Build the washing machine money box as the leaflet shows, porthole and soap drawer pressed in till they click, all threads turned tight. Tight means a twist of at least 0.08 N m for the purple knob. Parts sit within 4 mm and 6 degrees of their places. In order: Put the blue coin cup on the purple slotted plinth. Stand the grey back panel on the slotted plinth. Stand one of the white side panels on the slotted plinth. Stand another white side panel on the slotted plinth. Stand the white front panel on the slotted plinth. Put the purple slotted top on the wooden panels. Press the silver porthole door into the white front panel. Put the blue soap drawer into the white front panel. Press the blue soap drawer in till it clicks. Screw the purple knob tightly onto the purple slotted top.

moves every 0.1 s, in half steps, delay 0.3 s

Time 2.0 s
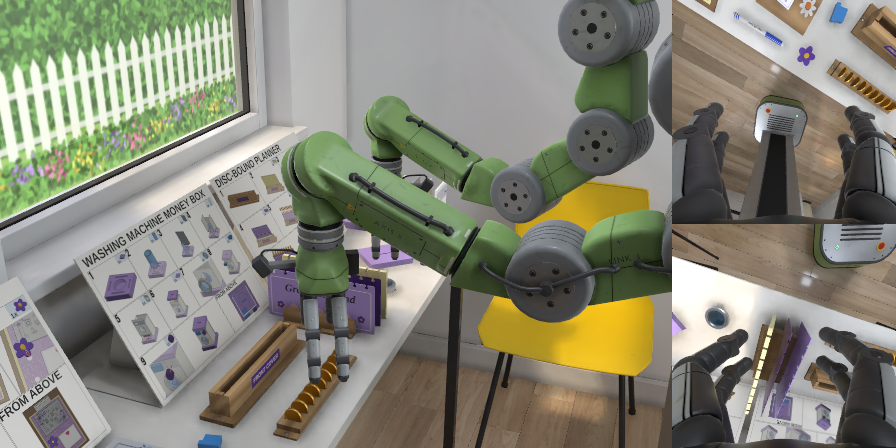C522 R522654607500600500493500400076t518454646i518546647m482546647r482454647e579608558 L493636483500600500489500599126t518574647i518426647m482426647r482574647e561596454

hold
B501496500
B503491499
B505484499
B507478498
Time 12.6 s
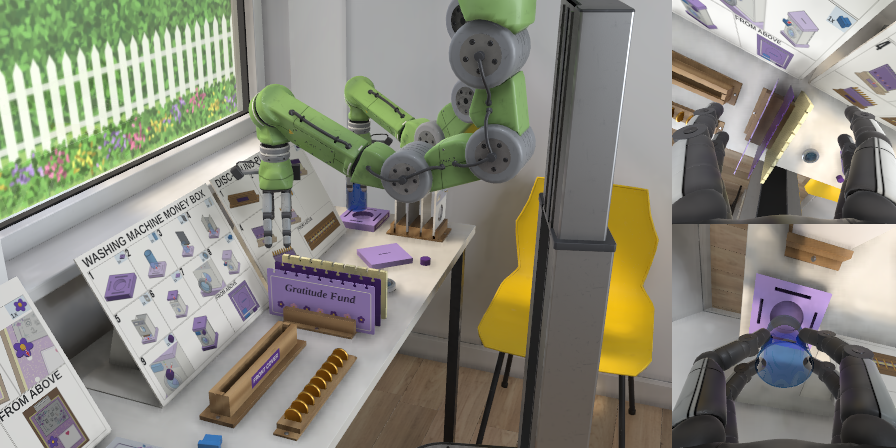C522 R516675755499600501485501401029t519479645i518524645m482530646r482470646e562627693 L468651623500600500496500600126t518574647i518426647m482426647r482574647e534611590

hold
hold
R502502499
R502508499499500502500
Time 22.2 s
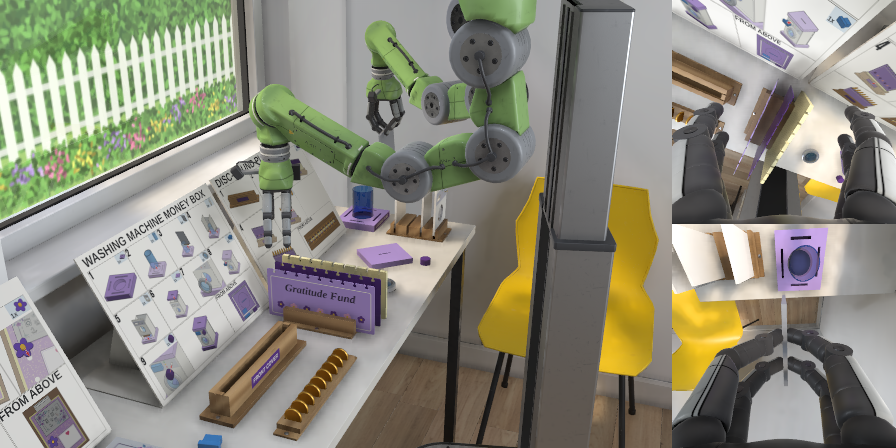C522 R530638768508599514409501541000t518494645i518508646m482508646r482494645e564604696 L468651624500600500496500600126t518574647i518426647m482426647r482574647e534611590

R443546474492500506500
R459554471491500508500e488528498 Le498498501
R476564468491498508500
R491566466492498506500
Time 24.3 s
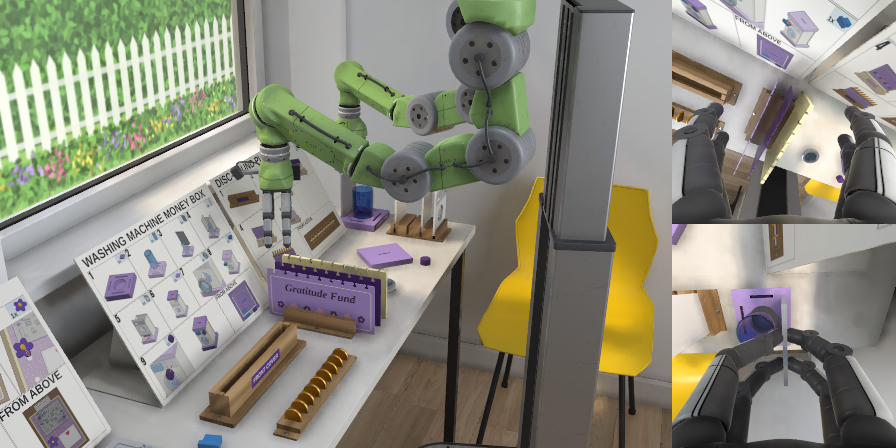C522 R507665759499600499408499540000t518494645i518508646m482508646r482494645e556611699 L468651623500600500496500600126t518574647i518426647m482426647r482574647e534611590

R501500498
Rt500524485i500463475m500465476r500533478
Rt500509496i500486494m500486494r500512494
Rt500499500i500500501m500500501r500500501
R503498497t500499500i500501500m500501500r500499500
R503498497t500499499i500501499m500501499r500499499
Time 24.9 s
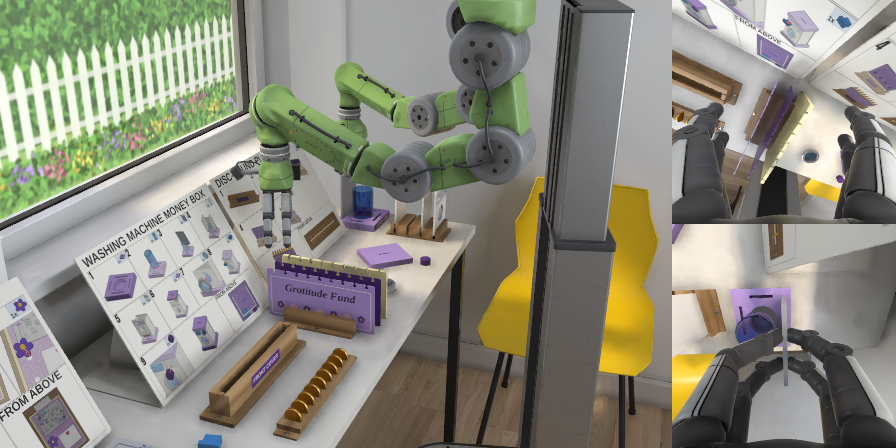C522 R507666759498600500408499540000t518494646i518508647m482508646r482494646e556612699 L468651623500600500496500600126t518574647i518426647m482426647r482574647e534611590

R502488499t500499499i500502499m500502499r500499499
R501474498t500495500i500505500m500505500r500494500
R501466498t500487500i500512499m500512500r500487500
R501470496t500489501i500510500m500510501r500488501
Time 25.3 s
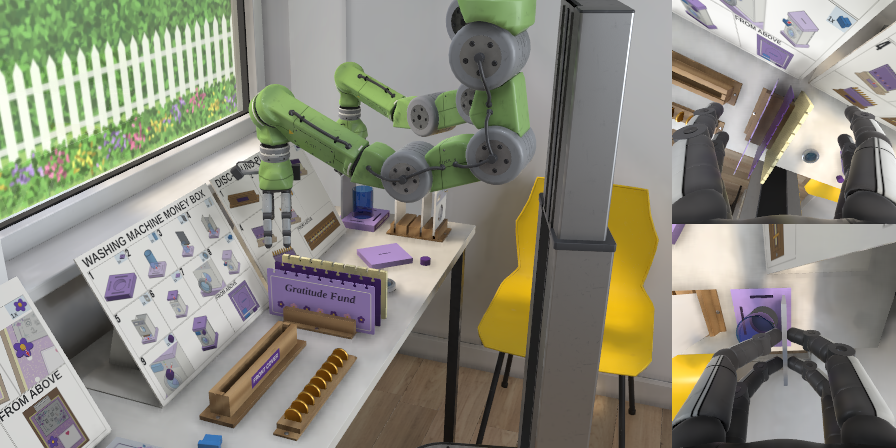C522 R507666759499600499408499540003t518491646i518511647m482511646r482491646e556611699 L468651624500600500496500600126t518574647i518426647m482426647r482574647e534611590

R502482499m500506500
R502492499i500502500
Rr500499500
Rt500499500
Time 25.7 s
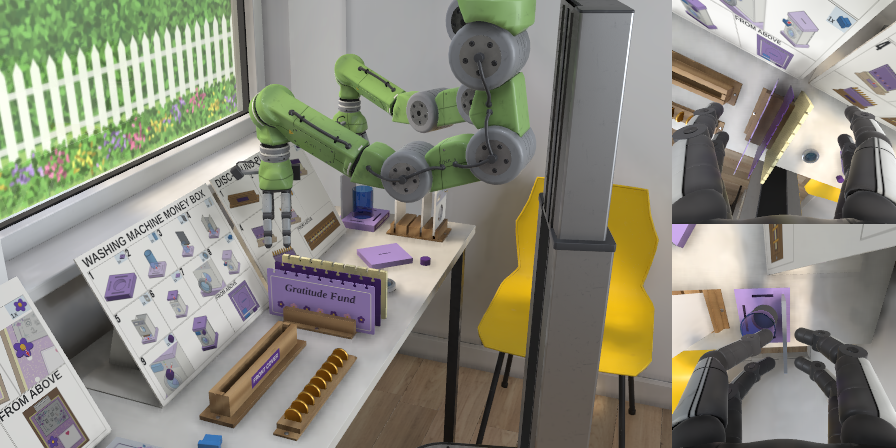C522 R507660759498600500408499540025t518480646i518521646m482521647r482479646e556609699 L468651623500600500496500600126t518574647i518426647m482426647r482574647e534611590

R503498497
R514494489
R530488482
R553484470
R572482461
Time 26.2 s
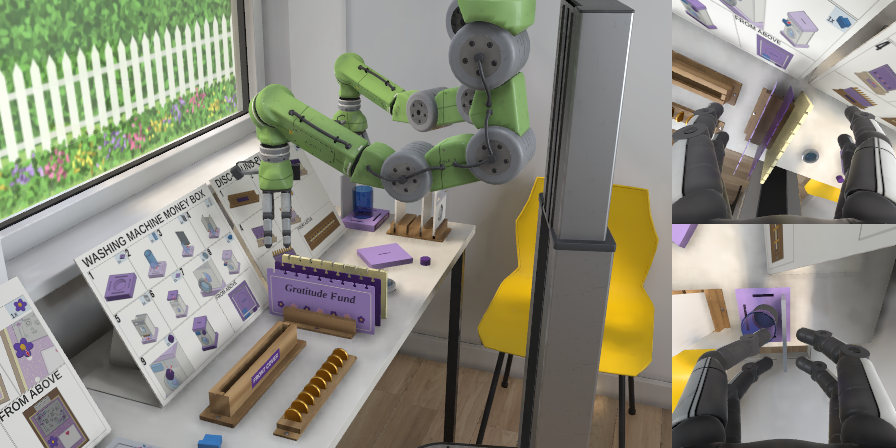C522 R507660759499600499408499540026t518479646i518521646m482521646r482479646e556609699 L468651624500600500496500600126t518574647i518426647m482426647r482574647e534611590

R585486453501500498500
R592490451e553510436 Le498498501
R595496449e552510432
R595502447e548510431 Le500498500
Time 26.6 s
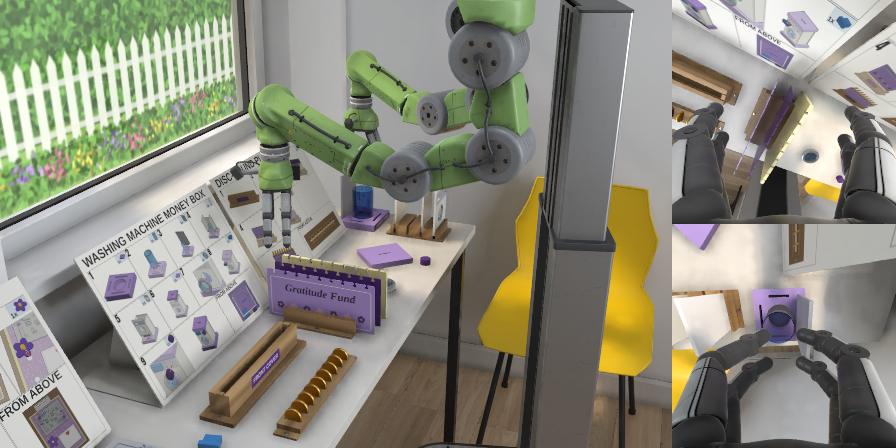C522 R516657754498600500408498540027t518478646i518521646m482521646r482479646e563609693 L468651624500600500496500600126t518574647i518426647m482426647r482574647e534611590

R595508447499498498500
R595510449
R590510452
R580510457
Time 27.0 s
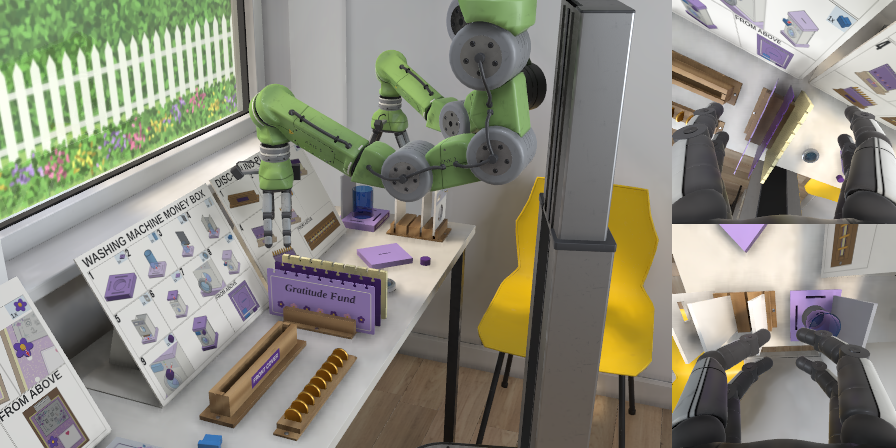C522 R535656744498600501408498540027t518478646i518521646m482521646r482479646e574611678 L468651623500600500496500600126t518574647i518426647m482426647r482574647e534610590

R562508467499500496500
R542506477
R522502490499500498500
hold
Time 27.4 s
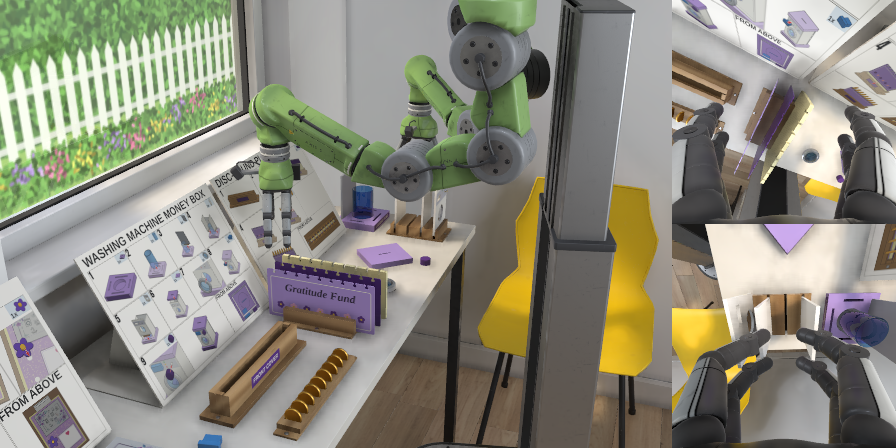C522 R554658733499600501408498539027t518478646i518521646m482521646r482479646e581612661 L468651623500600500496500600126t518574647i518426647m482426647r482574647e534610590

hold
hold
R501510498501500502500t500502500i500498500m500498500r500503500
R499520498t500504500i500496500m500496500r500505500
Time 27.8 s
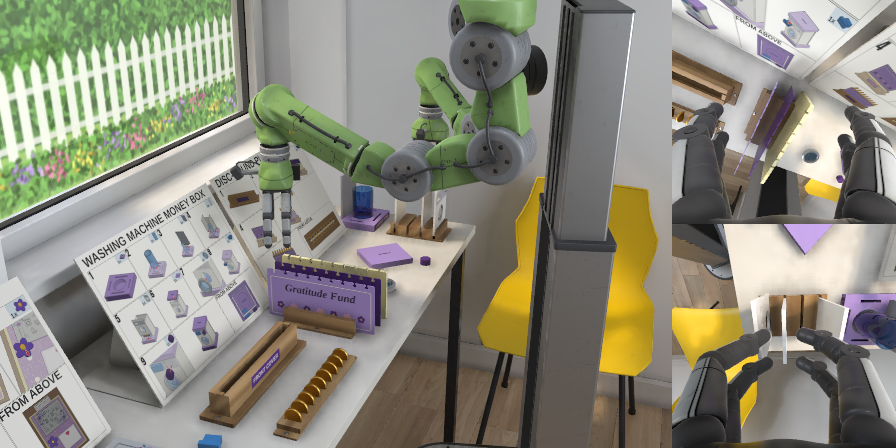C522 R558659731500600500408500539027t518478646i518521646m482521646r482479646e581612660 L468651623500600500496500600126t518574647i518426647m482426647r482574647e534610590

R499528498501500504500t500504500m500496500
R501528498t500504500i500496500m500496500r500505500
R502524499t500504500i500496500m500496500r500505500
R502516499t500504500i500496500m500496500r500505500
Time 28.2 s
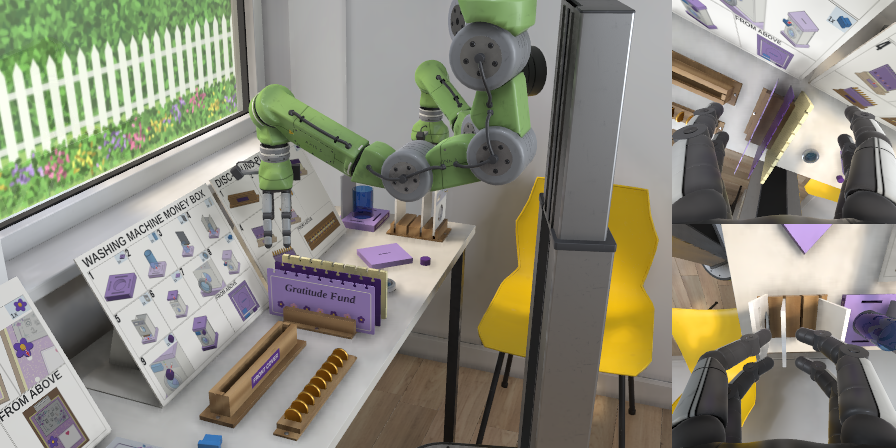C522 R558661731499600501408499539023t518480646i518520646m482520646r482481647e581613659 L468651623500600500496500600126t518574647i518426647m482426647r482574647e534610590

Rt500504500i500496500m500496500r500505500
Rt500504500i500496500m500496500r500505500
Rt500504500i500496500m500496500r500505500
Rt500504500i500496500m500496500r500505500
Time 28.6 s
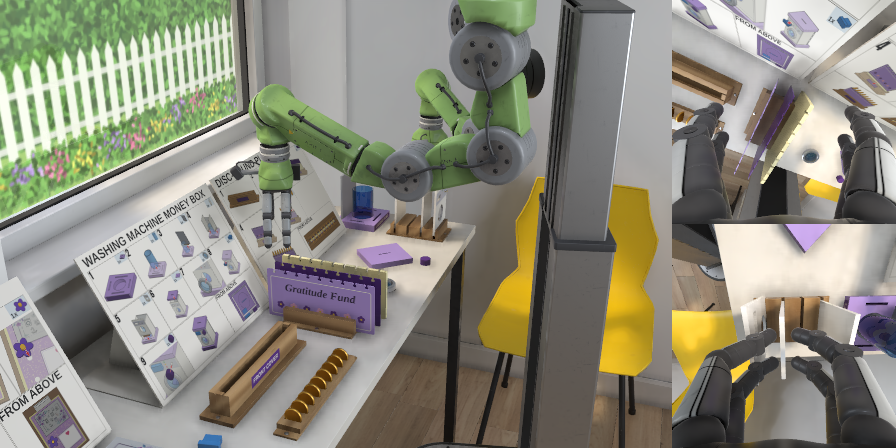C522 R558666731498600500408498539012t518486646i518515646m482514646r482487647e581616658 L468651623500600500496500600126t518574647i518426647m482426647r482574647e534610590

Rt500504500i500496500m500495500r500505500
Rt500504500i500495500m500499500r500501500
R501498498t500501500i500498499m500498499r500503499
R501486498t500512494i500481490m500480490r500521489
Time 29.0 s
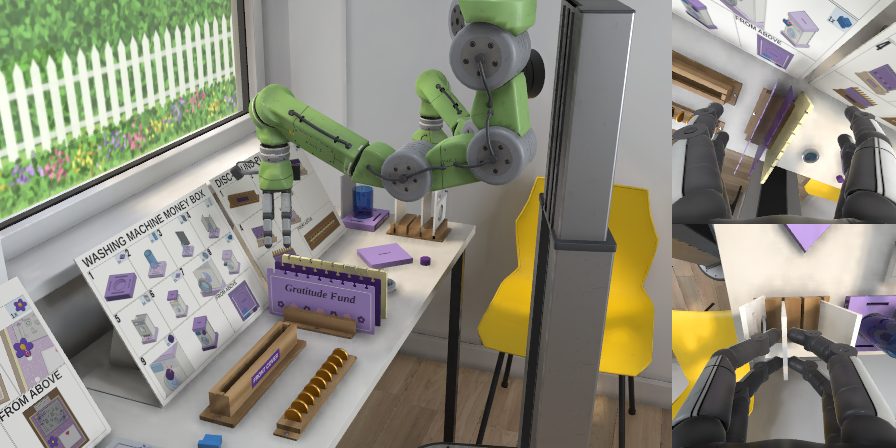C522 R558666731498600501408498539003t518491646i518511647m482511647r482492647e581616658 L468651623500600500496500600126t518574647i518426647m482426647r482574647e534610590

R502472499t500524484i500465476m500464476r500537474
R502460499502498501500t500532477i500456465m500456464r500545462
R502458501502494499500t500530478i500457466m500456465r500544463
R500458506501480496500t500529479m500457466r500543464
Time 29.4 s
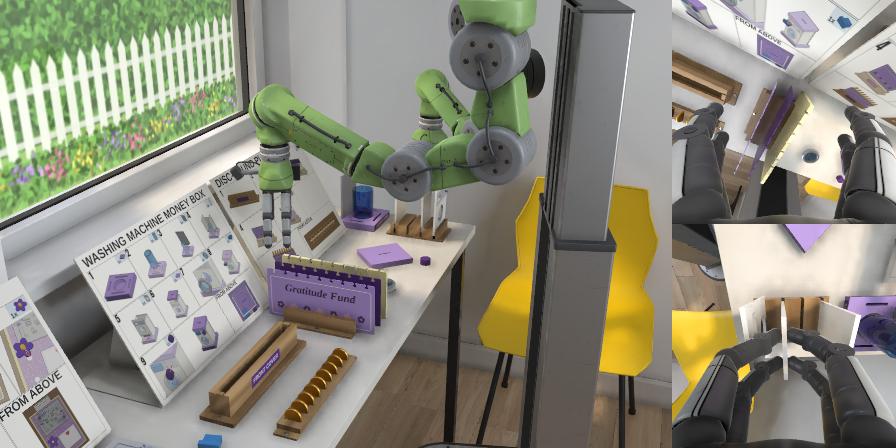C522 R557665731498600500408498539001t518492647i518509646m482510646r482493647e581615658 L468651623500600500496500600126t518574647i518426647m482426647r482574647e534610590

R496460513504464493500
R489464528505452491500t500529480
R483466543505444491500
R474474559503438490500
